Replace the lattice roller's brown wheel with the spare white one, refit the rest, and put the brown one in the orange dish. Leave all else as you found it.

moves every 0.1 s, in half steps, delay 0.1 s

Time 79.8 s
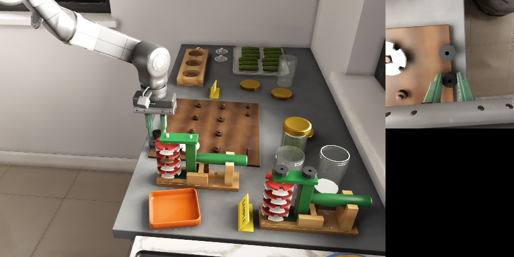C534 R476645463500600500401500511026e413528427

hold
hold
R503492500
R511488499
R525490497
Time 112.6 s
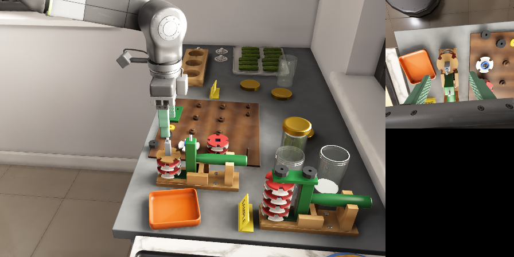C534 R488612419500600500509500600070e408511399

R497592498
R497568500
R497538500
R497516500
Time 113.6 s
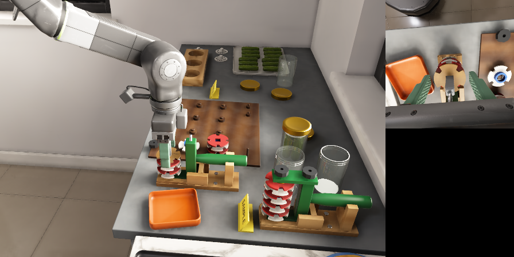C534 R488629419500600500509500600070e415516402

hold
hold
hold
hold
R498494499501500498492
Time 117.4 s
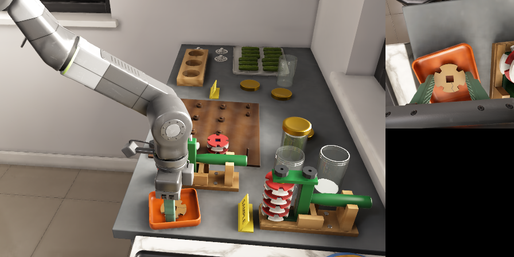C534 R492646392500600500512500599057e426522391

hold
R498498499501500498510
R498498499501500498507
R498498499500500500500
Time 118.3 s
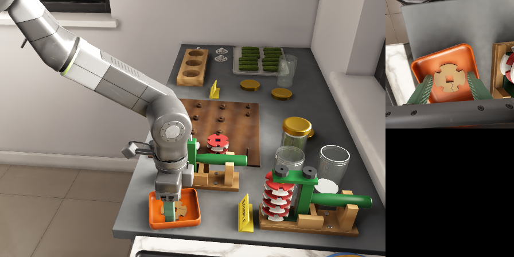C534 R492646392500600500511500599064e426522391

R498472499
R497448500
R497424500
R498396506
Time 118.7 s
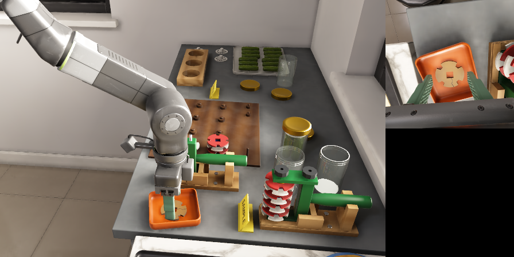C534 R492638392500600500512500599064e420517390

R501382516
R503386535
R506404558500500500506
R509436583
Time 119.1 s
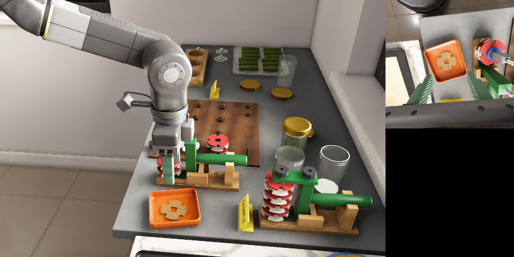C534 R492614397500600500512500599064e411510390

R512466603500502500500
R514488617
R515498625
R514508622
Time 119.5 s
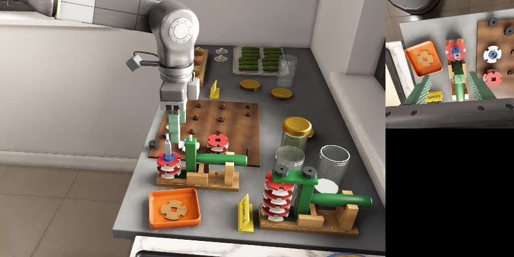C534 R496608420500600500513500599070e413515401

R513522614
R511552594
R507580573
R505600546500502500500
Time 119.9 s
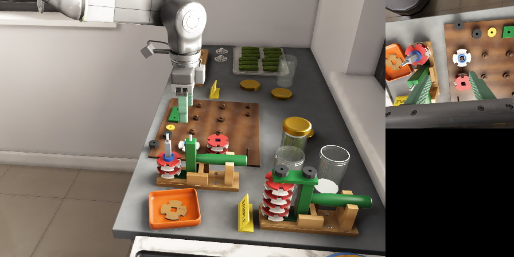C534 R499616443500600500513500599070e419525413

R500602526
R500580510
R498548503
R497520500
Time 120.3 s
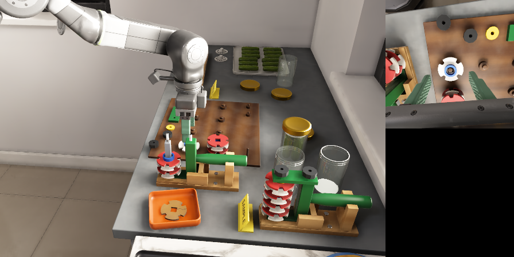C534 R500635449500600499513501599070e424533418

R497506500
hold
hold
hold
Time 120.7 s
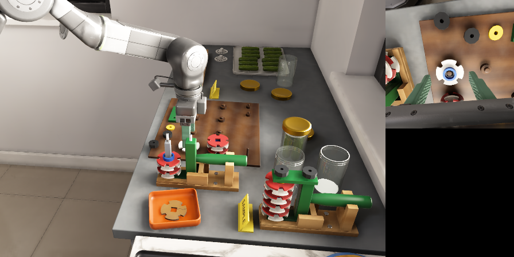C534 R499637449500600500513500599070e424533419

R498506499501502498500
R498518499
R497530500
R497534500
R497522500
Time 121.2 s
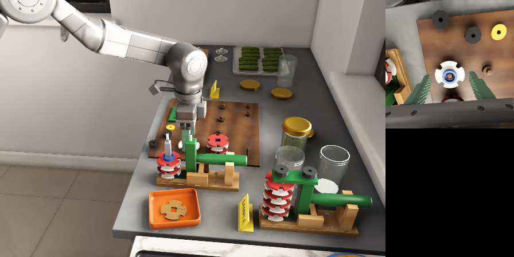C534 R499642449500600500514500599070e426535420

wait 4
R498498499500500500482
hold
hold
hold
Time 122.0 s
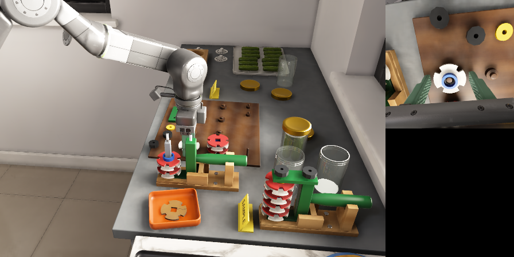C534 R500644449500600500514500599070e426536420

hold
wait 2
R497498500500500500492
R497492500
R497482500
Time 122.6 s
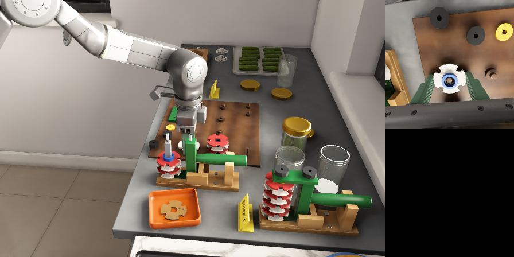C534 R499644449500600500514500599057e426536420

R498466499
R498448499
R496432495500498500500
R495418491
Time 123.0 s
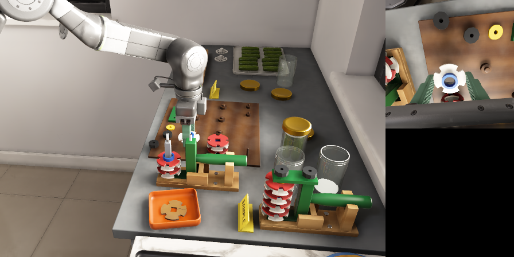C534 R499634448500600500514500599057e423531418

R492410484
R488410476
R484418468500498500500
R480428457
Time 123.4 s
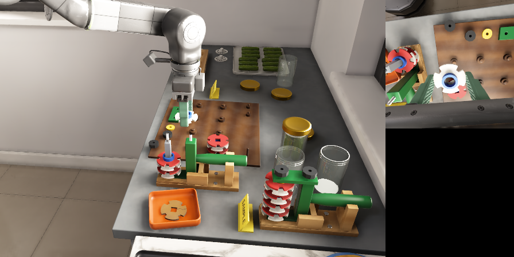C534 R497615444501600501513499599057e417522412

R476442446
R473456436500498500500
R471474430
R469490428
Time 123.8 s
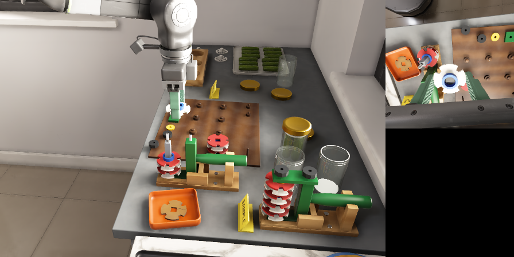C534 R492606430501600501511499599057e410513403

R473506436499498502500
R479518451
R488522470
R491516485
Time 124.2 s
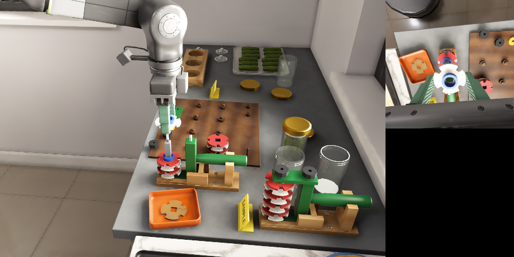C534 R488609419500600500511500599057e407510398

R495510496
R497506498
R498502499501498498500
hold
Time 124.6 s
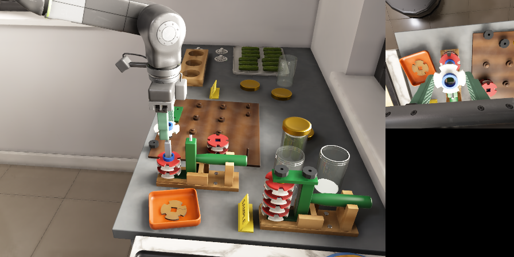C534 R488611419500600500510500600057e408511398

R497498500500500500500
hold
hold
hold
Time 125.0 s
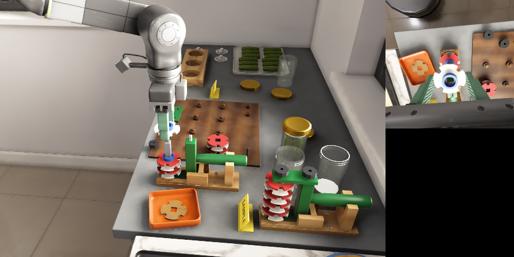C534 R488611419500600500510500600057e408511398

R496506499
R497518500
R497526500
R498528499
R498520499
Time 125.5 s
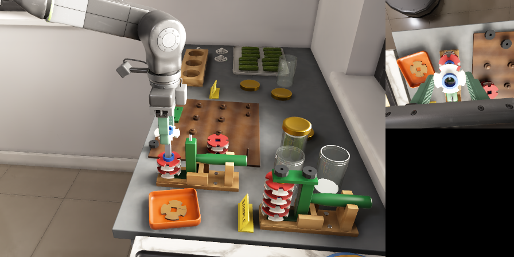C534 R488615419500600500510500600057e410512399

R496512499
R496504499
hold
hold
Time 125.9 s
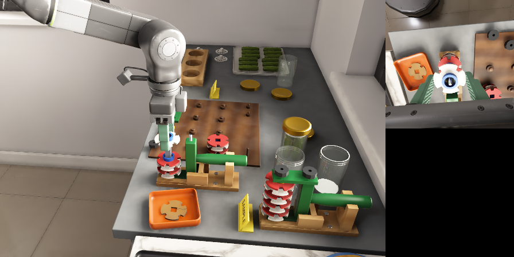C534 R488618419500600500510500600057e410513399

hold
hold
R497502500
R497506500
R497508500
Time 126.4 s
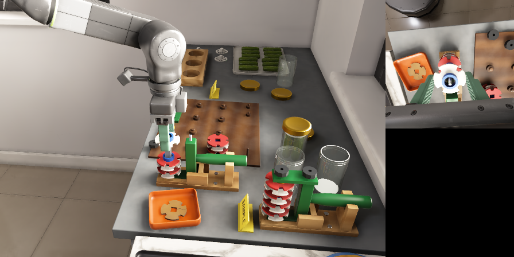C534 R488619419500600500510500600057e411513399

R498508499
R497508498
R496506499
R497502500
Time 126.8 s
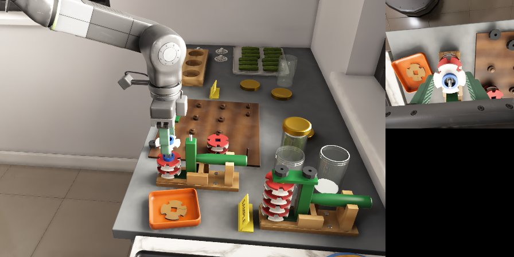C534 R488621419500600500510500600057e411513400

hold
hold
hold
R498516499
R497534500
